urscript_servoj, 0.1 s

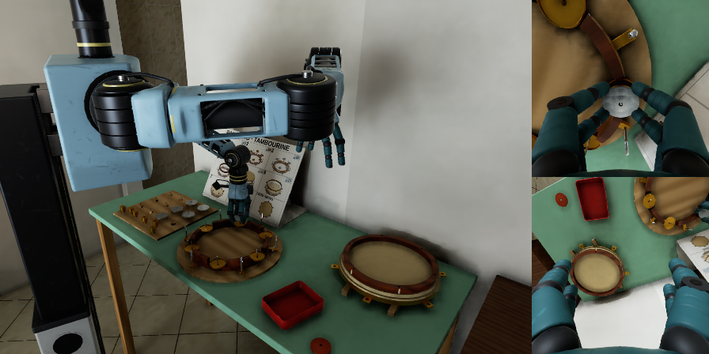R joints 92 31 -83 85 -89 98 144, 522 -126 364, 0 0 -100, 0 100 0, 112, tips 19 -66 131, 19 66 131, -19 66 131, -19 -66 131. L joints 55 43 -90 92 -119 68 106, 430 186 53, 0 0 -100, 64 77 0, 24, tips 19 20 131, 19 -20 131, -19 -21 131, -19 22 131. Torso joints 862. Base. Camera 8 -817 651, 43 82 -38, 89 -46 0
servoj([1.6044, 0.5417, -1.4476, 1.4834, -1.5557, 1.7137, 2.5161]) # right
rq_move(0) # right
set_thumb([0.019, -0.066, 0.131]) # right
set_index([0.019, 0.066, 0.131]) # right
set_middle([-0.019, 0.066, 0.131]) # right
set_ring([-0.019, -0.066, 0.131]) # right
servoj([0.9516, 0.7443, -1.5734, 1.6142, -2.0720, 1.1782, 1.8489]) # left
rq_move(200) # left
set_thumb([0.019, 0.020, 0.131]) # left
set_index([0.019, -0.020, 0.131]) # left
set_middle([-0.019, -0.021, 0.131]) # left
set_ring([-0.019, 0.022, 0.131]) # left
set_torso([0.862])
set_base([0.000, 0.000, 0.0000])

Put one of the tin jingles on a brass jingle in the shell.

servoj([0.9444, 0.7351, -1.5843, 1.5924, -2.0764, 1.1574, 1.8457]) # left
rq_move(234) # left
set_thumb([0.019, 0.011, 0.128]) # left
set_index([0.021, -0.003, 0.125]) # left
set_middle([-0.017, -0.004, 0.125]) # left
set_ring([-0.017, 0.006, 0.126]) # left
set_base([0.000, 0.000, -0.0001])
